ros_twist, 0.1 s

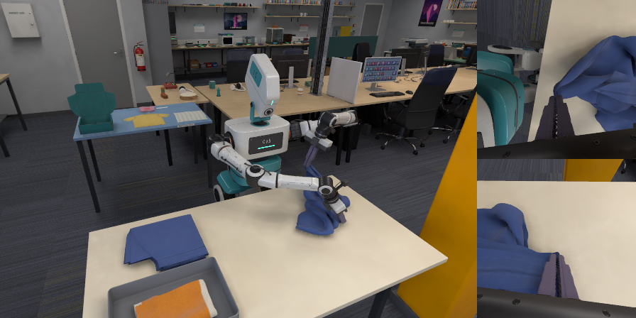R 554 195 779, 5 52 -85, 98 -18 -5, 4. L 276 176 946, -15 -24 -96, 92 33 -22, 3. Base. Camera 1289 -700 1635, -80 38 -46, 42 91 1

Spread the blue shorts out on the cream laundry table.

right_twist: {linear: {x: 0.000, y: -0.004, z: 0.011}, angular: {x: 0.00, y: 0.00, z: 0.00}}
right_gripper: {position: 0.006}
left_twist: {linear: {x: 0.000, y: 0.000, z: 0.000}, angular: {x: 0.00, y: 0.00, z: 0.00}}
left_gripper: {position: 0.000}
cmd_vel: {linear: {x: 0.000, y: 0.000}, angular: {z: 0.00}}
